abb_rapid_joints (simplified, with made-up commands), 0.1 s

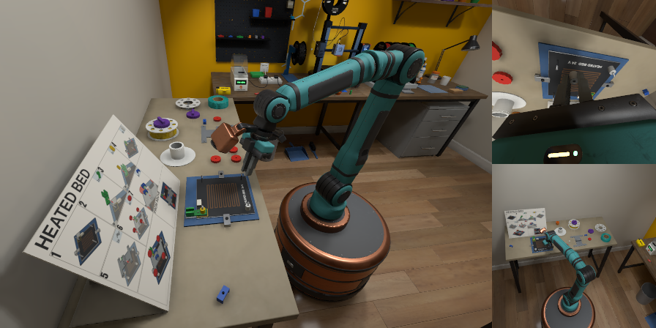R joints -35 -14 118 4 57 -11, 479 309 79, 23 24 -94, -70 72 1, 15. Camera 424 906 563, 8 -79 -61, -99 -14 6
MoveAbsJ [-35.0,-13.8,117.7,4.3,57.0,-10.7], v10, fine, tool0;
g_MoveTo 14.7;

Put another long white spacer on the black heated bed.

MoveAbsJ [-31.3,-13.5,118.3,4.8,56.3,-13.6], v300, fine, tool0;
g_MoveTo 8.8;
